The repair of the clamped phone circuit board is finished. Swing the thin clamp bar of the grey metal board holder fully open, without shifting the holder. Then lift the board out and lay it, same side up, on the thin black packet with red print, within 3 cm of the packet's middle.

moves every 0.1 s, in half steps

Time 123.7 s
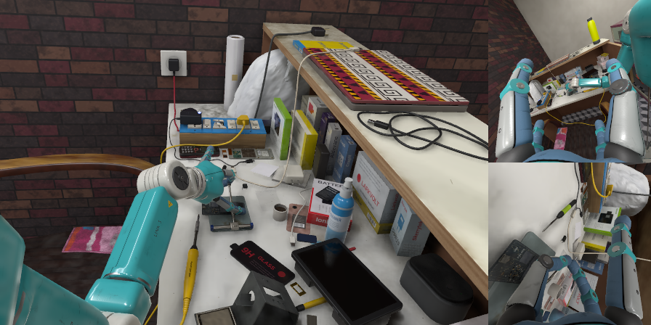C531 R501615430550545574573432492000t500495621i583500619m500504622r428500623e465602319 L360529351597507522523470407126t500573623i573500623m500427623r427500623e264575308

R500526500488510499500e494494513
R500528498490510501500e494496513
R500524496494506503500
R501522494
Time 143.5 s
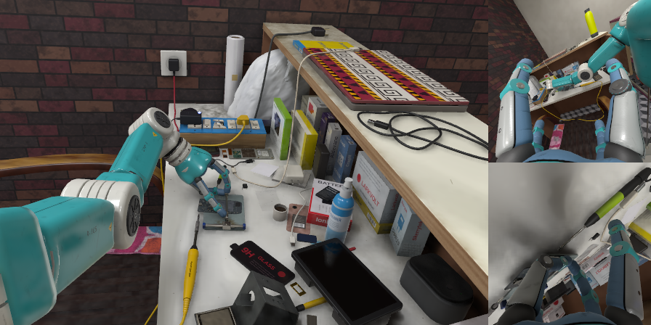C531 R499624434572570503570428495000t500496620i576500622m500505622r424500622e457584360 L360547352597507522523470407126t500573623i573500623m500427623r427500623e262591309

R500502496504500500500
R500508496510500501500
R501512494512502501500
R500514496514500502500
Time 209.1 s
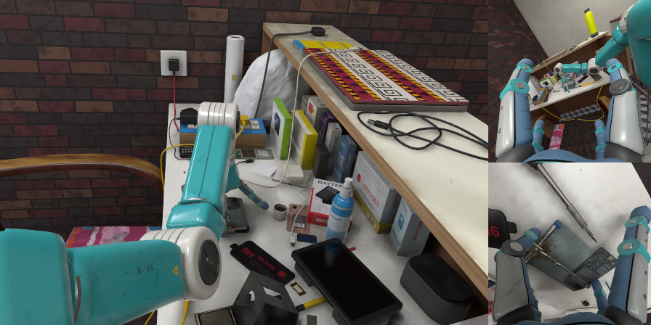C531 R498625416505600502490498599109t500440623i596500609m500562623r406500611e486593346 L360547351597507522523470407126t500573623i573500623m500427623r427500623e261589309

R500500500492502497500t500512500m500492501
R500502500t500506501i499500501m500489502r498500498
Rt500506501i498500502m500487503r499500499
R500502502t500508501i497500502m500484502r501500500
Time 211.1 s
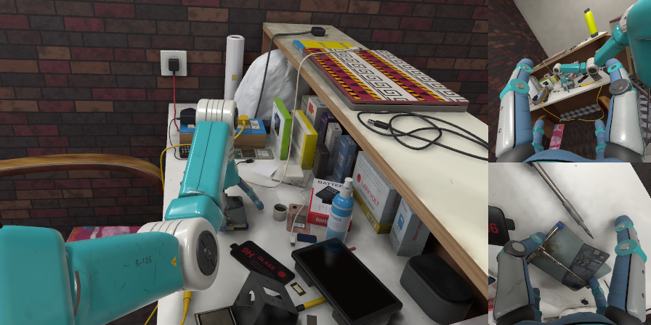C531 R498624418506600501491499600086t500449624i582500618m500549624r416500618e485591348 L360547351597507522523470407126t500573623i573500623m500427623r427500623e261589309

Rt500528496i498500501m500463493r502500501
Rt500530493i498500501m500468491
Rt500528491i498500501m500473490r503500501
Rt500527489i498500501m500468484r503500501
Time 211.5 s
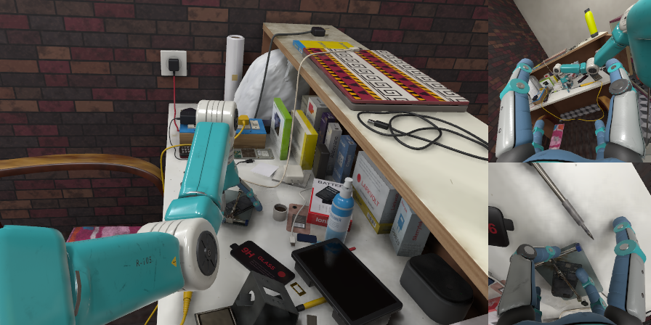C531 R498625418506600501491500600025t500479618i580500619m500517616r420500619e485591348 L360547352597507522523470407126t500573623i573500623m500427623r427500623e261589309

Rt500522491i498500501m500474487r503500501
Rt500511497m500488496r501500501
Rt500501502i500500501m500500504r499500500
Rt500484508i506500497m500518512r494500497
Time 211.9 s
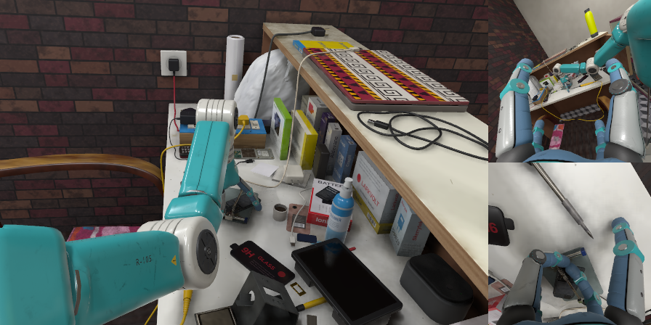C531 R498624418506600501491500600000t500491615i580500620m500503611r420500620e485591348 L360547351597507522523470407126t500573623i573500623m500427623r427500623e261589309

Rt500463510i511500493m500541514r487500492
Rt500452509i511500492m500553510r484500489
Rt500459503i511500492m500544503r489500492
Rt500479499i508500494m500536500r494500495
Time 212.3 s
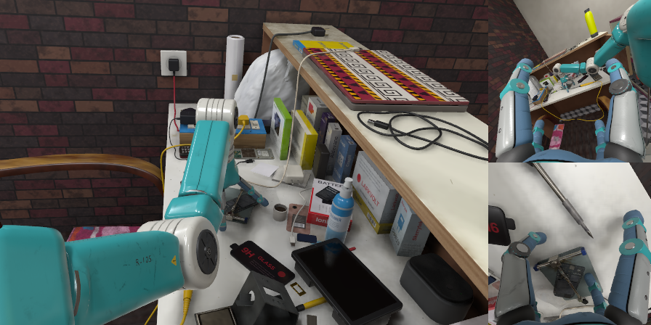C531 R498624418506600501491500600091t500444624i592500612m500549624r406500610e485591348 L360547351597507522523471407126t500573623i573500623m500427623r427500623e261589309

Rm500524497
Ri503500498m500517497
R500500498m500510497r499500499
R502498498498506500500m500500499
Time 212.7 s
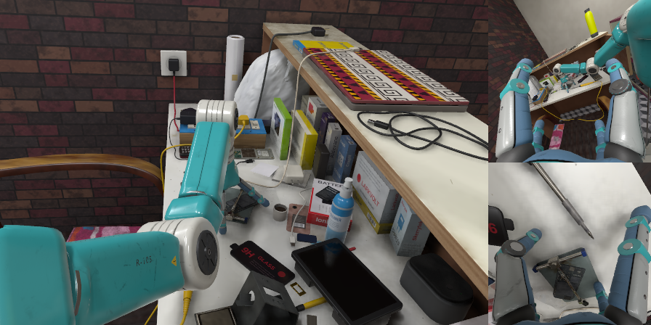C531 R498625418506600500491500600115t500440623i596500609m500569621r404500609e485591348 L360547352597507522523470407126t500573623i573500623m500427623r427500623e261589309

R504500499498508500500m500494502
Rm500492502
Rm500493502
Rm500492502
Rm500492502
Rt500503500m500490501
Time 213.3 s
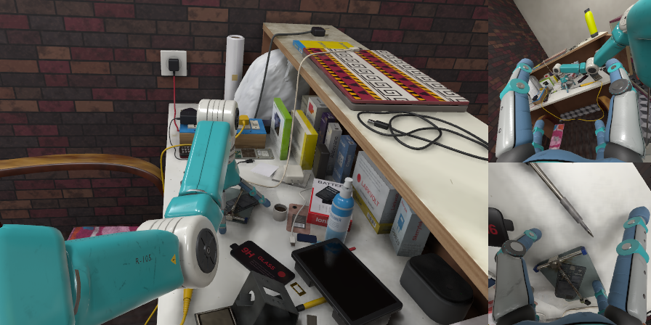C531 R498625418506600500494500600110t500440623i595500609m500564622r404500609e485590349 L360547351597507522523470407126t500573623i573500623m500427623r427500623e261589309

R502502496t500509500m500485501
Rt500509500
Rt500508500m500493501
R500504498m500493501
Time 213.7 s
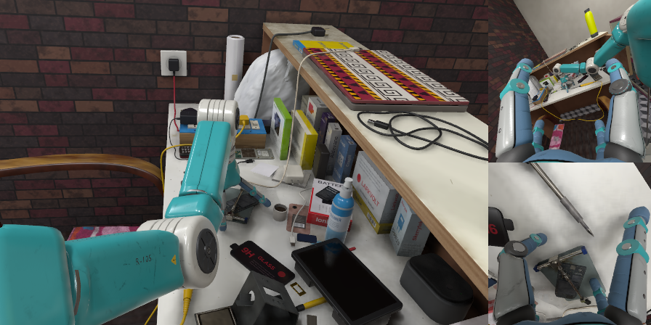C531 R499625418506600501494500600094t500450623i595500609m500557622r404500609e485590349 L360547351597507522523470407126t500573623i573500623m500427623r427500623e261589309

Rm500493501
R500504498t500497500
R500504500t500499500
Rt500501500
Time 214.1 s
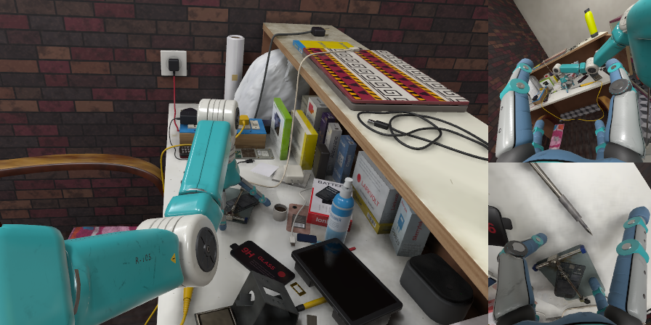C531 R499625419506600501494499600092t500449623i595500609m500555623r404500609e485590349 L360547351597507522523470407126t500573623i573500623m500427623r427500623e261589309

R500504498t500499500m500496501
R500504498t500509499i499500500m500482500r502500502
Rt500521497i497500502m500465495r505500504
Rt500532492i495500504m500450486
Rt500497501i499500501m500500501r502500502
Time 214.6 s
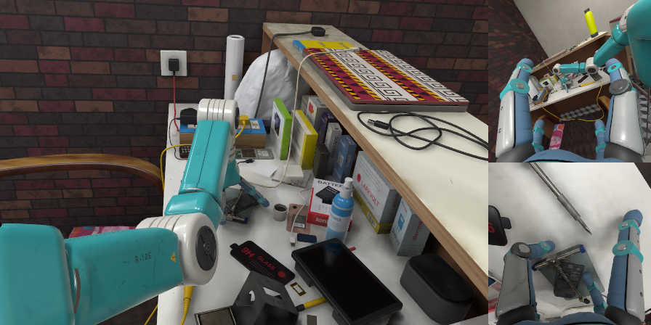C531 R498625419506600501494500600047t500469621i590500614m500530620r408500612e485590349 L360547352597507522523470407126t500573623i573500623m500427623r427500623e261589309

Rt500482502i508500493m500522503r496500497
Rt500475503i508500493
Rt500489500i506500495m500527502
Rt500497500m500522500
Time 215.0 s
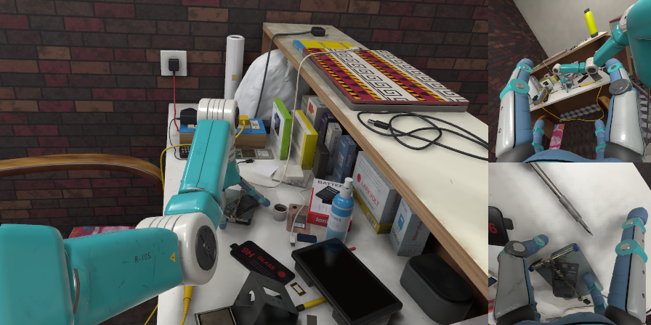C531 R499624419506600500494500600078t500450623i595500610m500542622r405500609e485590349 L360547351597507522523471407126t500573623i573500623m500427623r427500623e261589309

Rm500520499
Rm500517499
R500498500t500491500m500522497
R500488500t500486500m500526495
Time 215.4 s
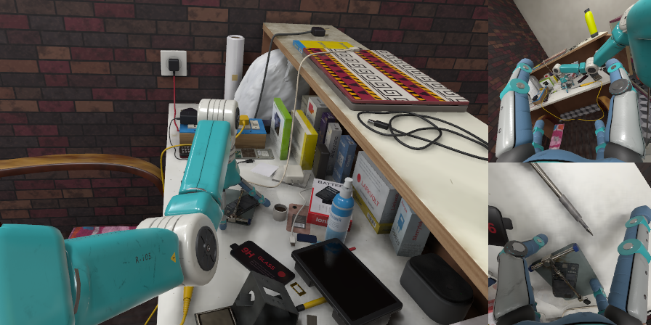C531 R499625419506600500494500600099t500449623i596500608m500561622r405500609e485590349 L360547351597507522523470407126t500573623i573500623m500427623r427500623e261589309

R500480500t500486500m500520496
R500480498m500500502
R500486498m500489504
hold
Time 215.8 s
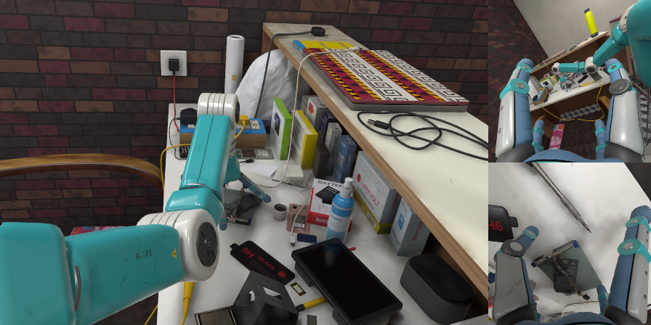C531 R499622419506600500494501600125t500435623i596500608m500573621r405500609e485588350 L360547352597507522523470407126t500573623i573500623m500427623r427500623e261589309

R501496506500506500500m500492502
R504498513500514502500
R508496517500518502500
R510496519502518500500
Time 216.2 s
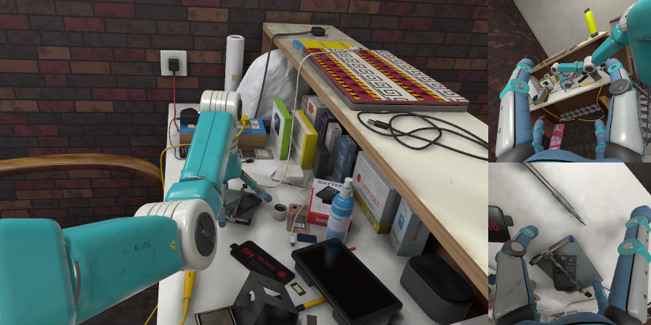C531 R499622421505600499503501600117t500435623i596500608m500566623r404500609e484585353 L360547352597507522523470407126t500573623i573500623m500427623r427500623e261589309

R508496519502516500500
R506496517502516502500
R508496517502518502500
R508498517502518500500
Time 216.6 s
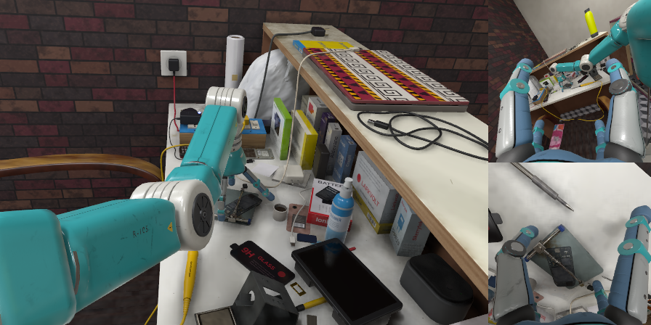C531 R501621426504600499516500599117t500435623i596500608m500566623r404500609e483580356 L360547352597507522523470407126t500573623i573500623m500427623r427500623e261589309

R505498511
R501496504500504500500
R500500500
R500504498
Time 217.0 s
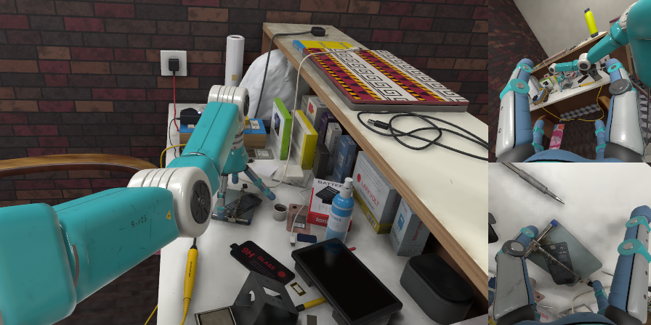C531 R501622427504600499521500598117t500435623i596500608m500566623r404500609e482577358 L360547352597507522523470407126t500573623i573500623m500427623r427500623e261589309

R500510498
R500508498
R498508498
R498508498
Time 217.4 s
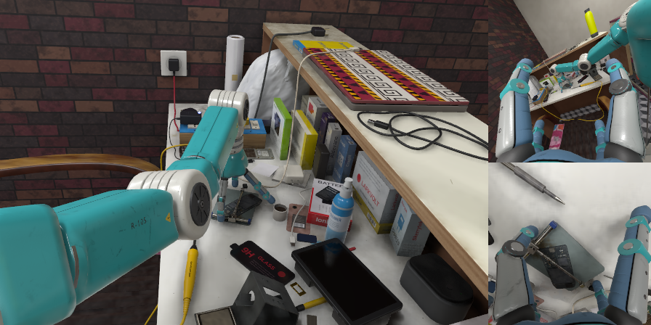C531 R501624427504600499521500598117t500435623i596500608m500566623r404500609e482578358 L360547352597507522523470407126t500573623i573500623m500427623r427500623e261589309

hold
R500500500
hold
hold
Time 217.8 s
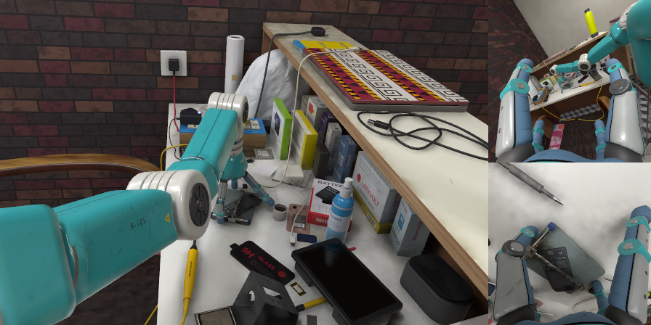C531 R501625427504600499521500598117t500435623i596500608m500566623r404500609e481578358 L360547352597507522523470407126t500573623i573500623m500427623r427500623e261589309

Rt500501500m500497500
Rt500504500m500494500
R500498498
Rt500504500m500499500
Rt500499500m500497501
Rt500504501i499500501m500489502r501500500
Rt500509502i496500503m500481502r503500503
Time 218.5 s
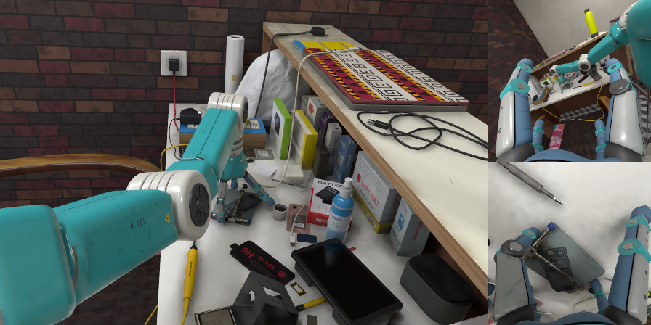C531 R501625427504600499521500598110t500438623i596500608m500562623r405500609e482578358 L360547352597507522523470407126t500573623i573500623m500427623r427500623e261589309

Rt500512501i493500506m500478501r506500505
Rr506500505
Rt500513501i495500504m500480500r506500504
Ri495500504r505500503
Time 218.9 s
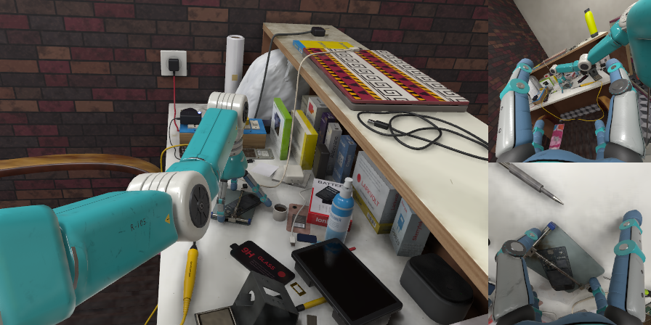C531 R501625427504600500521499598104t500439624i590500614m500557624r412500615e482578357 L360547351597507522523470407126t500573623i573500623m500427623r427500623e261589309

Rt500513501i495500504r503500502
Rr505500503
Rr506500503
hold
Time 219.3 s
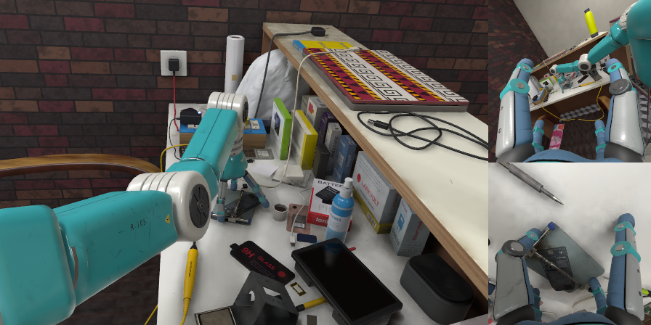C531 R501625427504600500521499598104t500440624i586500617m500557624r417500618e482578358 L360547351597507522523470407126t500573623i573500623m500427623r427500623e261589309

R499500494498496500500r504500502
R495500489498492502500r505500502
R492500487500486502500
R488500484500484500500
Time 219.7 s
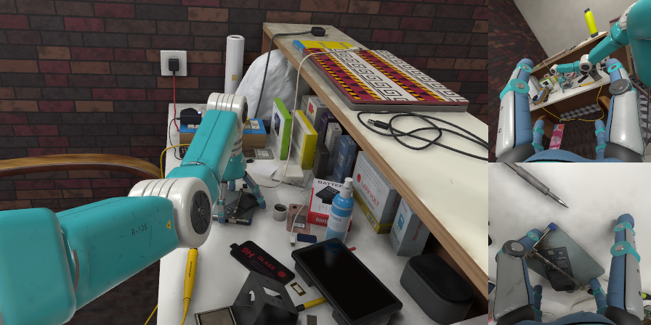C531 R501625426504600500515499599104t500441624i585500617m500558624r423500621e482581356 L360547352597507522523470407126t500573623i573500623m500427623r427500623e261589309

R488500484498482500500
R488500484498482502500
R488500482498482502500
R488500482498482502500
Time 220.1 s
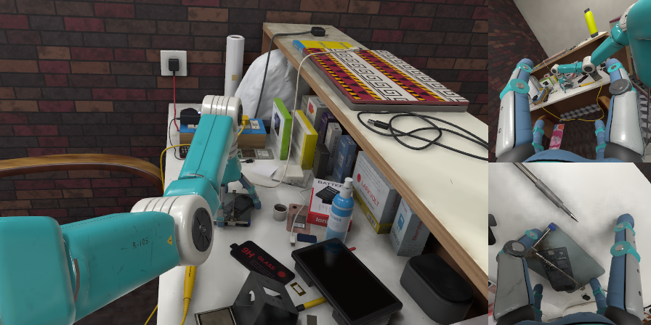C531 R498625423504600501502499600104t500441624i585500617m500558624r424500621e483586353 L360547352597507522523470407126t500573623i573500623m500427623r427500623e261589309

R490500485498484500500
R490498487498486500500
R492498487498488502500
R493498491498490502500
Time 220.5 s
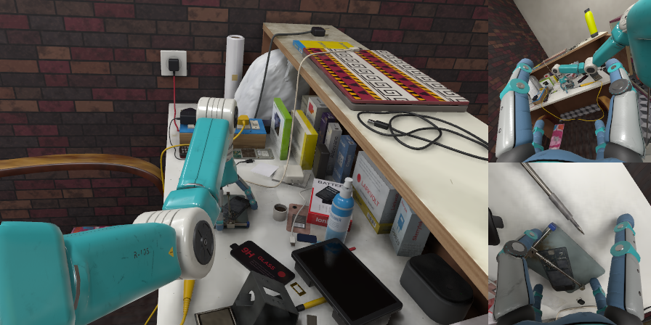C531 R497625420504600501492499600104t500441624i585500617m500558624r424500621e484589350 L360547352597507522523470407126t500573623i573500623m500427623r427500623e261589309

hold
hold
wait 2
R500500498t500507501m500487501
Rt500501500m500498500
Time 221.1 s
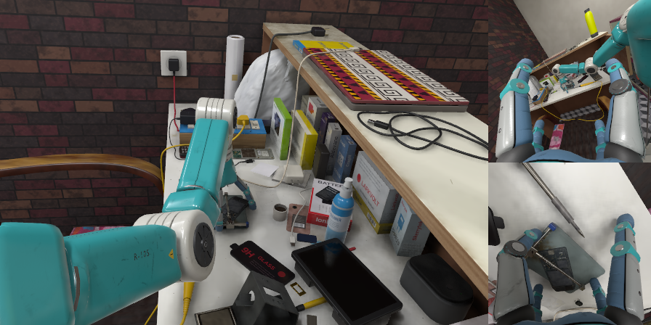C531 R496625420503600501490499599104t500440624i585500617m500558623r424500621e484589350 L360547351597507522523470407126t500573623i573500623m500427623r427500623e261589309

Rt500499500m500501500
Rt500497500m500503500
Rm500503500
hold
Rt500501500i501500500m500504500r499500499
Rt500502500
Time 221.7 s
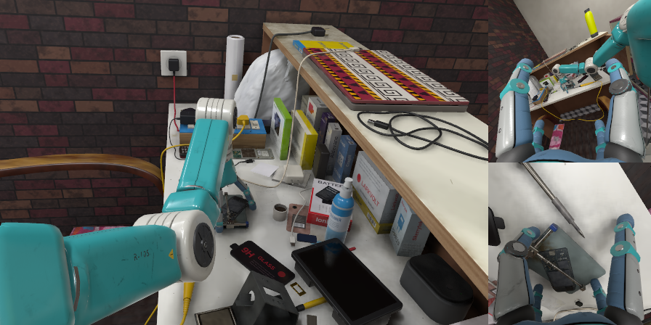C531 R496625420503600501490500599109t500438624i586500617m500561623r424500621e484589350 L360547351597507522523470407126t500573623i573500623m500427623r427500623e261589309

Rm500504500
Rm500504500r499500500
R500496500m500504500
R500492500
R500484500
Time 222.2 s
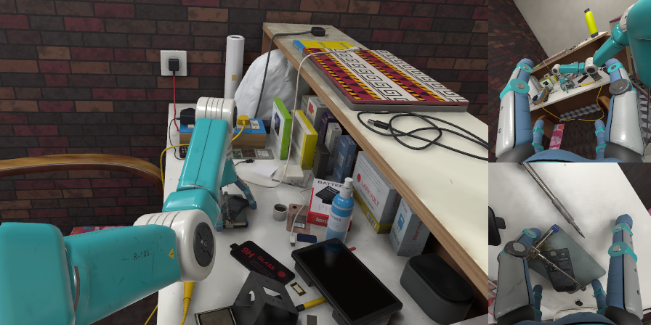C531 R496624420503600500490500599111t500439624i584500618m500564624r423500621e484589350 L360547352597507522523470407126t500573623i573500623m500427623r427500623e261589309

R502476498m500501500
R502476498t500498500i504500497m500501500r491500496
R500484498t500497500i509500493r489500494
Rt500496500r489500493
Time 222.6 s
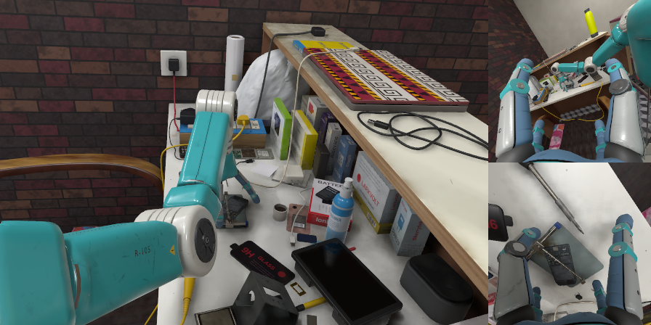C531 R496621420503600500490500599114t500438624i586500617m500566624r415500618e484588351 L360547352597507522523470407126t500573623i573500623m500427623r427500623e261589309

Rr493500495
Ri505500496r494500495
R506498501t500503499i507500494m500494499r491500492
R515498506500500498500t500511499i506500495m500489499
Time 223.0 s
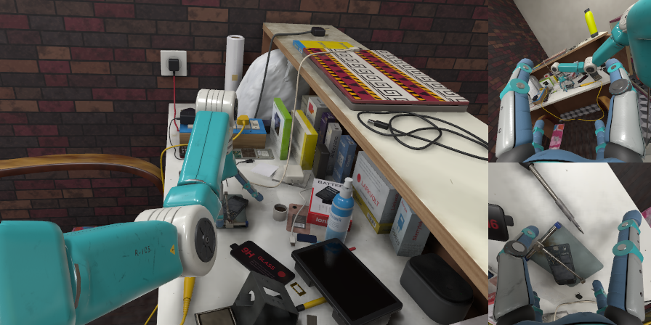C531 R496621420503600500490500599115t500436624i591500613m500565624r410500614e484587351 L360547352597507522523470407126t500573623i573500623m500427623r427500623e261589309

R525498507m500489500
R527500507t500509500m500489500
R527500507t500505500m500494500
R527498509500500498500t500504500m500495500
